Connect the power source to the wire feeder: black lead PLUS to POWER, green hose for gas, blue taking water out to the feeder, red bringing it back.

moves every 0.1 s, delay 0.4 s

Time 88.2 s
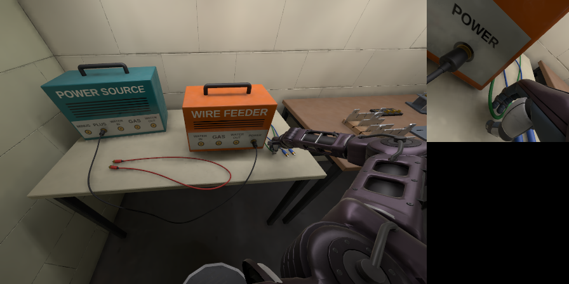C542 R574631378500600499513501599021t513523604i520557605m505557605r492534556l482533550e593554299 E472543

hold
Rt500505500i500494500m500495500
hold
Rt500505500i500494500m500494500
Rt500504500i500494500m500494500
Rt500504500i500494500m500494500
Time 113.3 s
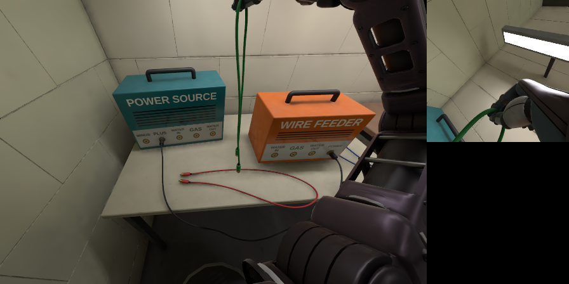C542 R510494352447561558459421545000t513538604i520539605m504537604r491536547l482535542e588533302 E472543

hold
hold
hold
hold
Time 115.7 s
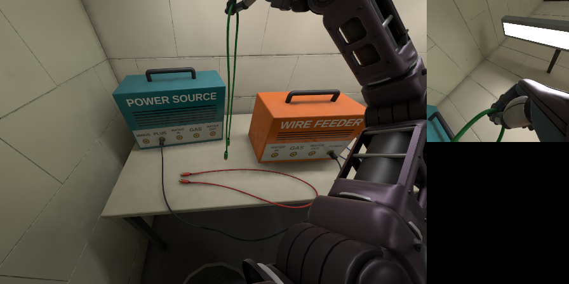C542 R508496368447562558459421546000t513538604i520539605m504537604r491536547l482535542e583532307 E472543

R501509510
R504512503499501499500
R506514498498501499500
R508517492498500498500
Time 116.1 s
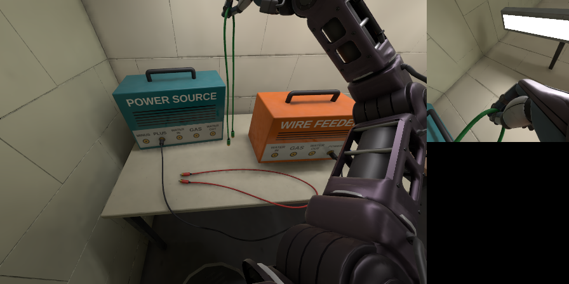C542 R506497377447562558459421546000t513538604i520539605m504537604r491536547l482535542e580531310 E472543

R511520487498500497500
R514521483497500497500
R515521481496500497500
R516522479496500497500
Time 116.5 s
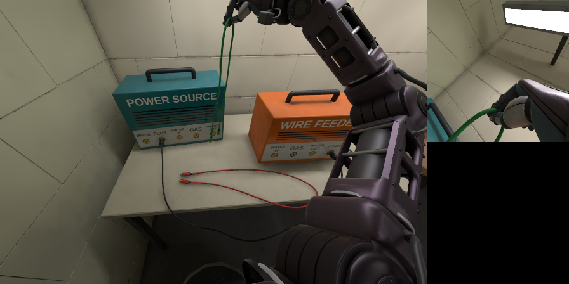C542 R508503381448563558458423547000t513538604i520539605m504537604r491536547l482535542e581533310 E472543

R518523477496500496500
R520524476496499496500
R522525474495499496500
R523527473495500495500
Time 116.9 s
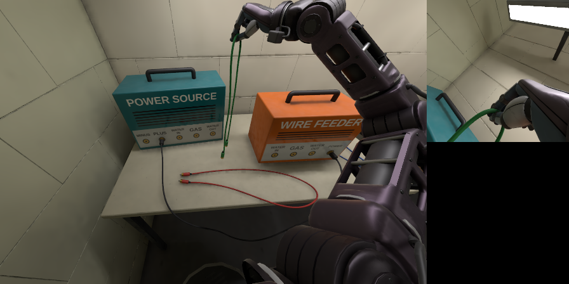C542 R514512375451567555455426550000t513538604i520539605m504537604r491536547l482535542e587538305 E472543

R523528473495500495500
R524530472495500495500
R524532471495499495500e513525468
R525535471495499495500e512529466
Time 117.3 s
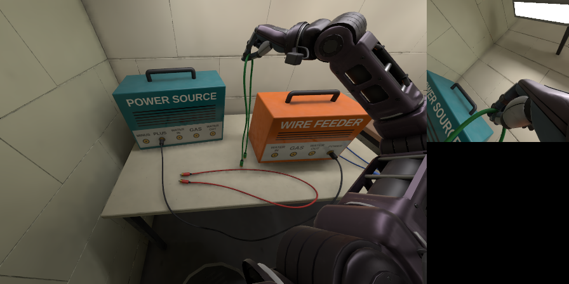C542 R522522365454573551451431554000t512538604i520540605m504536604r491536547l482535542e595545295 E472543

R525536471494500496500
R526538470494500495500
R526538469494500495500
R526539469494500495500e501526458
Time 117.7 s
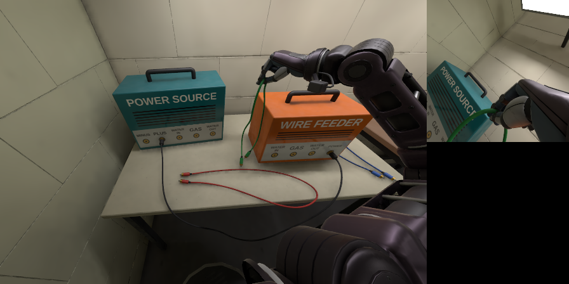C542 R533535354459579546447438558000t513539604i520539605m504536604r491536547l482535542e601554283 E472543

R526538470494500495500e498526458
R526538472494499495500e495524460
R526540471494499494500
R525541471494500494500
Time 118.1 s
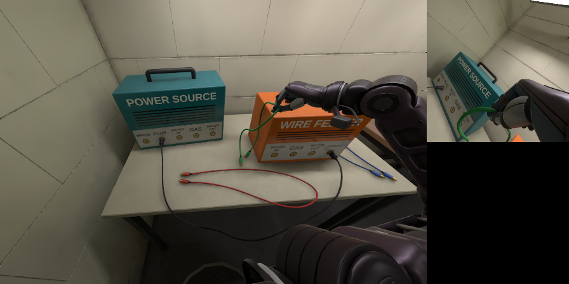C542 R544550341464584540444446563000t513539604i520540605m504536604r491536547l482535542e605564266 E472543

R525541471493500494500
R524541472493500494500
R523539474493500494500e491497461
R516529481495500495500e497481468
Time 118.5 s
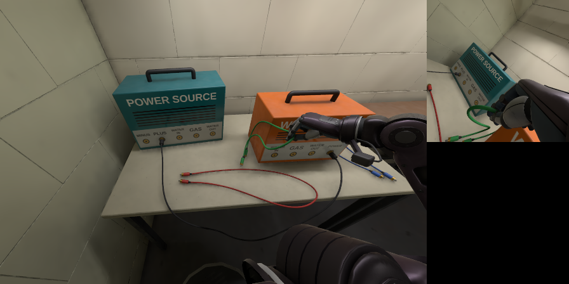C542 R555567329470589534440455566000t513539604i520540605m504536604r491536547l482535542e603575249 E472543

R509518488497499497500e504459474
R504512493498499498500e509428479
R505511494498500498500e508415488
R506511494498501498500e502429497
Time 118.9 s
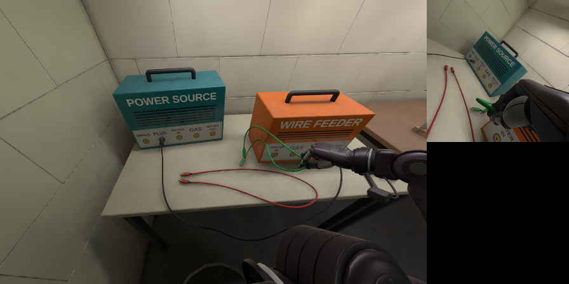C542 R565584317477594526437466570000t513539604i520540605m504536604r491536547l482535542e598578232 E472543

R507512493498501498500e499450502
R508516491498500498500e498466504
R512525486496500497500e498475504
R516533482495500495500e499487503
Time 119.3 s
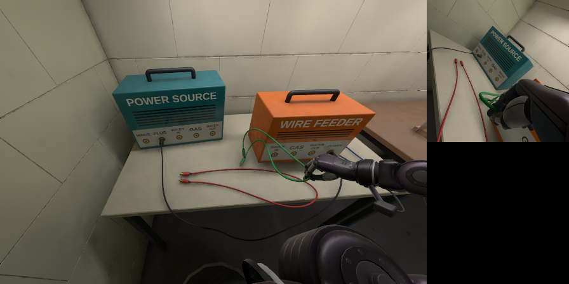C542 R569590313480595522435470570000t513539604i520540605m504536604r491536547l482535542e600553223 E472543

R517536480495500495500e500499501
R516536481495500495500e501507500
R514535483495500495500
R512533485495500495500
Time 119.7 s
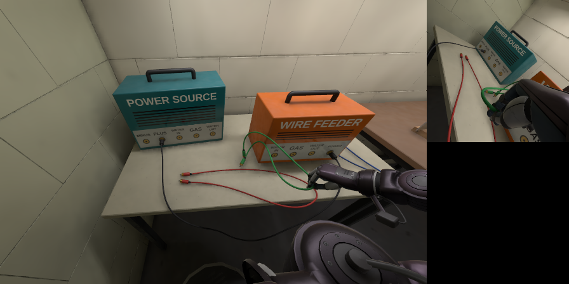C542 R573597308483597519435475572000t513539604i520540605m504536604r491536547l482535542e599537224 E472543

R511531487495500495500
R510529489495500496500
R508527490495499496500
R507524492496500496500
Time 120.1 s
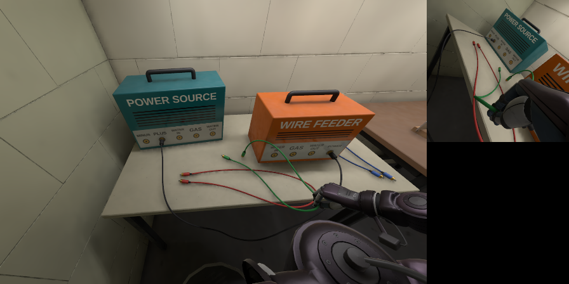C542 R581613300489599512434484573000t513539604i520540605m504536604r491536547l482535542e599539223 E472543

R506521493497500496500
R504518495497500497500
R502514496
R501510497498500498500
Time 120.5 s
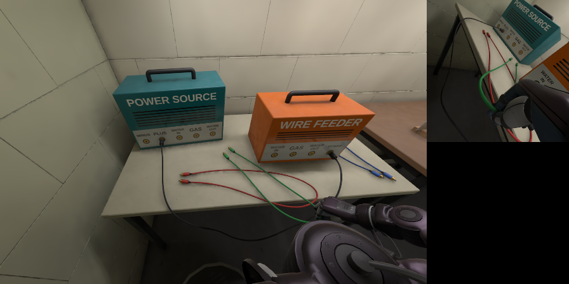C542 R585625295495600505433492574000t513539604i520540605m504536604r491536547l482535542e601543225 E472543

R501507498
R500504499
R500502500
hold
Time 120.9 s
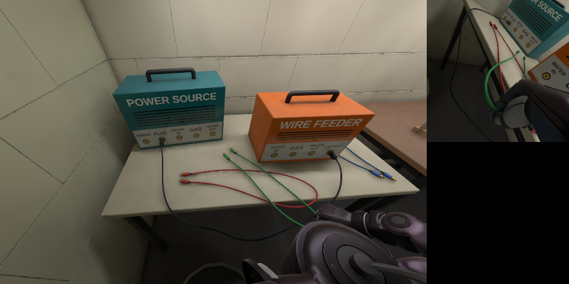C542 R588633292498600502433498574000t513539604i520540605m504536604r491536547l482535542e602546227 E472543

hold
hold
hold
hold
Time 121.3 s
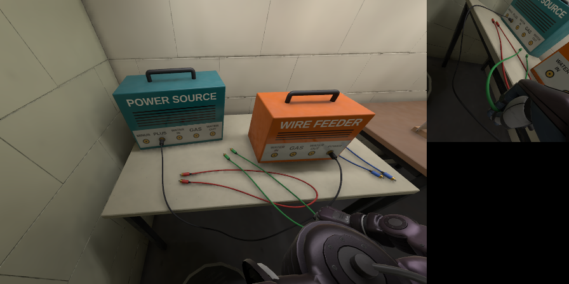C542 R588635292500600501433499574000t513539604i520540605m504536604r491536547l482535542e602546228 E472543

hold
R499499501
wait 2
R499500500
Rt501509496i498495498m500497498r500500501l500499501
Rt500497499i501505500m501507500l501498504
Rt500486501i501514501m501518502r500499504l500499504
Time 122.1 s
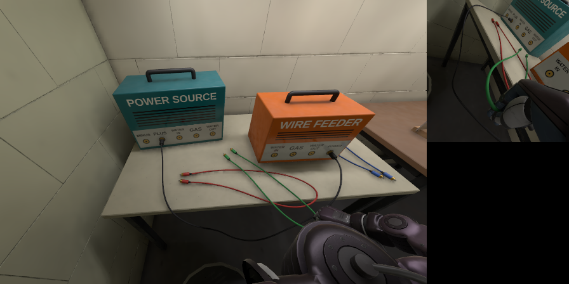C542 R589635292500600500433499574000t513539604i520540605m504536604r491536547l482535542e602546228 E472543

Rt500483501i499514500m501521502r500498507l500499504
Rt499482502i499513500m501517502
Rt500492500
Rl501500501
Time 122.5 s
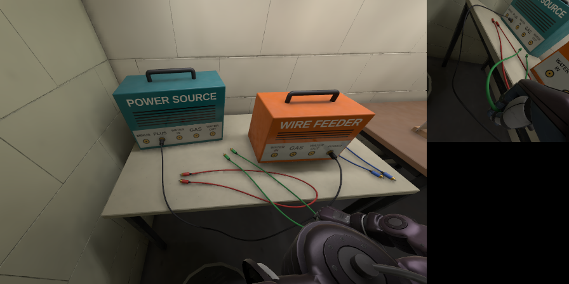C542 R589635292500600500433499574000t513538603i520541605m504537603r491536548l482534544e602547228 E472543

Ri500501500r500500501l501500501
Rl501500501
Rl500500501
Rl500500501
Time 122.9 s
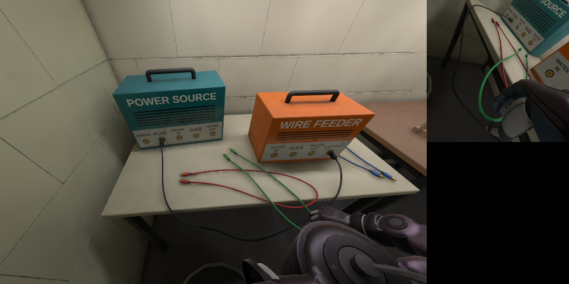C542 R589635292500600500433499574022t513522604i520556605m505557605r491534554l481533548e602547228 E472543

hold
R499494501
R499486501499501500500e499487500
R500475504499505500500e498477501
